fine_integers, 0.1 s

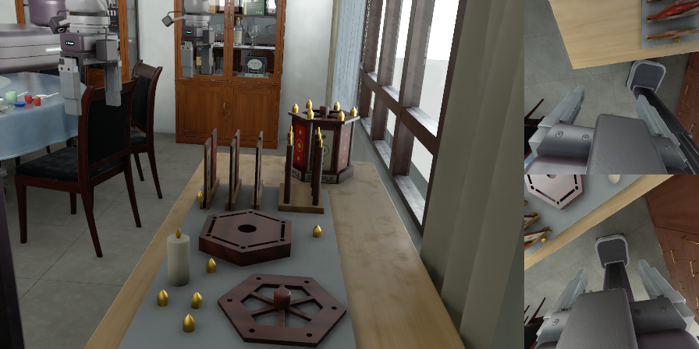R 348 -39 294, 0 0 -100, 0 -100 0, 94. L 256 489 293, 0 0 -100, 0 -100 0, 94. Base. Camera 959 -727 471, -35 88 -32, 92 39 4
34813,-3885,29400,31396,2,-36,9400,25638,48915,29334,31395,-1,-36,9400,0,0,0

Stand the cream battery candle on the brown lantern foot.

34663,-3879,29458,31406,1,-18,9400,25491,48931,29383,31406,0,-16,9400,347,-105,62
